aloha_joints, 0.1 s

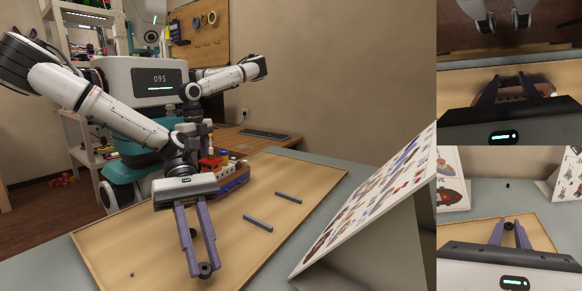R joints 100 29 -131 102 -146 73 119, 620 -258 866, 73 -36 -58, -40 -91 7, 27. L joints 99 13 -104 119 -93 77 -73, 324 8 873, 10 0 -100, -3 100 0, 55. Torso joints 335. Base. Camera 837 -449 1161, -65 70 -29, 74 67 -3
[1.731, 0.230, -1.808, 2.080, -1.626, 1.352, -1.267, 0.43, 1.752, 0.513, -2.291, 1.780, -2.542, 1.272, 2.075, 0.21, 0.335, 0.000, 0.000, 0.000]

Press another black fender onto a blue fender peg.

[1.712, 0.226, -1.829, 2.078, -1.658, 1.337, -1.257, 0.43, 1.787, 0.443, -2.142, 1.685, -2.090, 1.252, 1.707, 0.00, 0.335, 0.000, 0.000, 0.000]
